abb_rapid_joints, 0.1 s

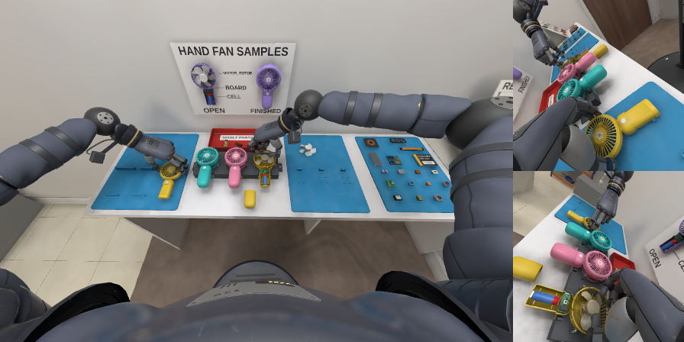R joints 91 38 -101 101 99 -45 -13, 505 -44 68, -5 0 -100, 31 95 -2, 18, tips 17 24 107, 17 70 108, 7 43 74, -10 40 66, -21 39 60. L joints 65 64 -73 92 114 -71 -73, 483 288 30, 0 0 -100, 5 100 0, 70, tips 15 -5 125, 24 -90 126, 6 -90 125, -10 -43 56, -22 -42 51. Torso joints 620. Base. Head -2 55. Camera 122 -2 521, 57 -2 -82, -4 -100 0
T_ROB_R: MoveAbsJ [91.1,37.6,-101.3,101.0,99.3,-44.6,-12.9], vmax, fine, tool0;
T_ROB_R: g_MoveTo 17.7;
T_ROB_R: Set_thumb [17.0,24.0,106.5];
T_ROB_R: Set_index [17.3,70.1,108.2];
T_ROB_R: Set_middle [6.5,43.3,73.9];
T_ROB_R: Set_ring [-9.7,40.1,65.6];
T_ROB_R: Set_little [-21.4,39.1,59.7];
T_ROB_L: MoveAbsJ [65.1,64.0,-73.2,92.2,114.2,-71.2,-73.3], vmax, fine, tool0;
T_ROB_L: g_MoveTo 70.4;
T_ROB_L: Set_thumb [15.4,-4.7,124.6];
T_ROB_L: Set_index [23.6,-90.0,125.9];
T_ROB_L: Set_middle [6.5,-90.2,125.1];
T_ROB_L: Set_ring [-10.4,-42.9,55.6];
T_ROB_L: Set_little [-21.9,-41.7,50.7];
Set_torso [620.3];
Set_base [0.0,0.0,0.0];
Set_head [-2.0,55.0];

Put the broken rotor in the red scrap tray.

T_ROB_R: MoveAbsJ [89.7,37.7,-101.5,100.9,98.6,-43.5,-13.3], vmax, fine, tool0;
T_ROB_R: g_MoveTo 17.8;
T_ROB_R: Set_thumb [17.0,23.8,106.6];
T_ROB_R: Set_middle [6.5,43.6,73.7];
T_ROB_R: Set_little [-21.2,39.4,59.7];
T_ROB_L: g_MoveTo 55.5;
T_ROB_L: Set_thumb [17.3,-40.9,119.2];
T_ROB_L: Set_index [22.0,-71.9,125.7];
T_ROB_L: Set_middle [6.0,-70.6,122.1];
T_ROB_L: Set_ring [-10.6,-43.2,55.4];
T_ROB_L: Set_little [-21.4,-41.7,50.6];
Set_head [-1.9,54.9];
